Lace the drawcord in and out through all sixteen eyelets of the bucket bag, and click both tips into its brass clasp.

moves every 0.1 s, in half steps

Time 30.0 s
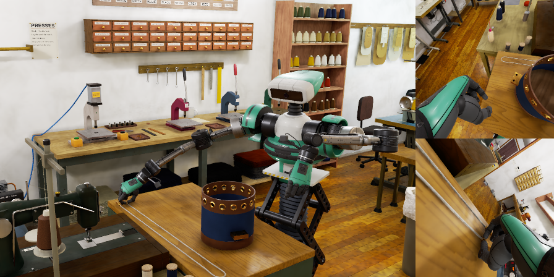C515 R404714748472594521421490440000t517535607i519555609m506543574r490540566l479539559e495648811 L578654638477589539523466591008t515469624i515437625m506456575r490460566l479461559e676608668

R500502500t501503498i501497497m500500497r500500497l500500497
Rt501503498l501500497
Rt501504498i501495498m500500497r500500497
R501502498m500500497r500500497l501501498
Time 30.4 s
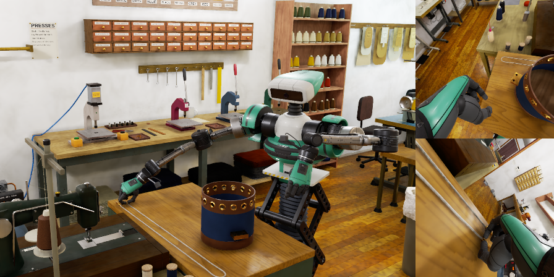C515 R404714748472594521421490440000t518535606i519555607m506543571r490540563l479539557e495649811 L578654638477589539523466591008t515469624i515437625m506456575r490460566l479461559e676608668

Rt500504499m500500497l501500498
Rm500500497r500500497l500500498
R502502501m500500497r500500497l500500498
hold
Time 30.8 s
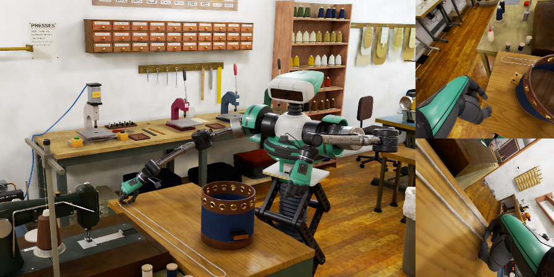C515 R404714748472594521421490440000t518535606i519555608m506543567r490540560l479540554e495649811 L578654638477589539523466591008t515469624i515437625m506456575r490460566l479461559e676608668

Rm500500497r500501497l500501498
hold
hold
R500488500m500501498r500501499l500501499
R500474500
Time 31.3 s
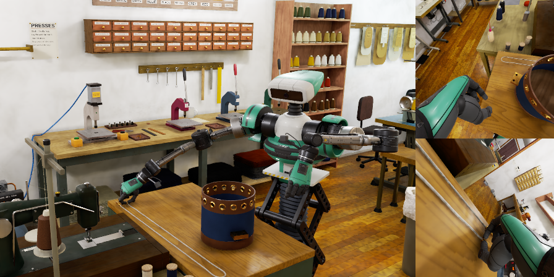C515 R404714748472594521421490440000t518535606i519555608m506544564r490541557l478541552e495648811 L578654638477589539523466591008t515469624i515437625m506456575r490460566l479461559e676608668

R500462500
R503460500m500501500r499501499
R507464498501496498500 L496500505503502500500
R516470489501488496500 L488500509503504500500
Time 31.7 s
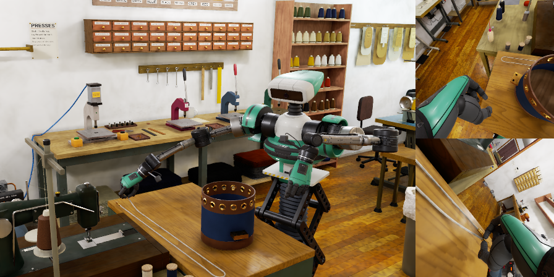C515 R404707748472594521421490440000t518535606i519555608m506545563r490542556l478542551e494646814 L578654638477589540523466591008t515469624i515437625m506456575r490460566l479461559e676608668

R537476475503474490500 L475502516507510498500
R555478461506460485500 L462504524512516497500e464484491
R568478454507452480500 L453504529514518498500
R573476453507450480500 L449500531514518498500
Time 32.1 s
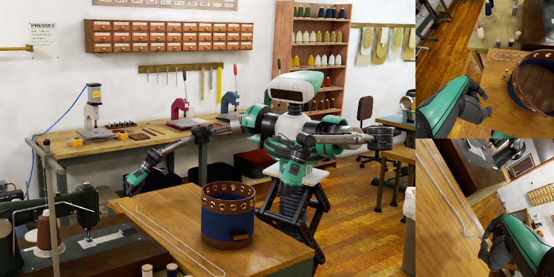C515 R415701741476595518439500421000t518535606i519555608m506545563r490542556l478542551e493643817 L570654643483586549532458585008t515469624i515437625m506456575r490460566l479461559e669606666

R575474454506448482500 L449502531514520498500
R577474455506446482500 L449500531513520500500
R578474456503446482500 L451502531510518500500
R578474456502444484500 L454502531510518500500
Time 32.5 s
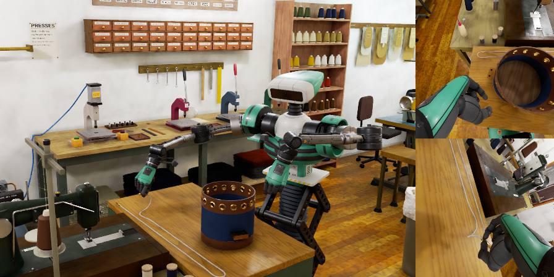C515 R429696732481597515470508405000t518535606i519555608m506545563r490542556l478542551e493642816 L561655650491581558542451576008t515469624i515437625m506456575r490460566l479461559e657606664

R577474461501444486500 L454502531513518500500e450498497
R579472462498444486500e496496485 L454504531513518500500
R579474465498446486500 L457504530510518500500
R579470465498446486500 L456504532512518501500
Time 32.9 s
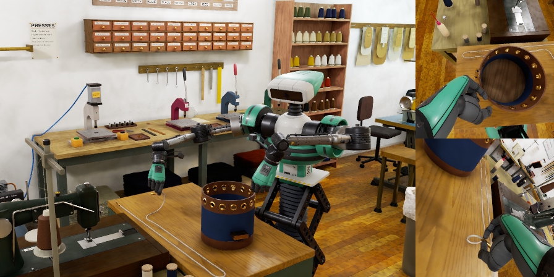C515 R448690723486599507515509402000t518535606i519555608m506545563r490542556l478542551e492641814 L550655657500576566552444564008t515469624i515437625m506456575r490460566l479461559e646605663

R583472467495446486500 L459508531512518501500
R581470469494446485500 L457508530510518503500
R582472472492446487500 L457508530510516503500
R581472473490446487500 L460510530510516503500
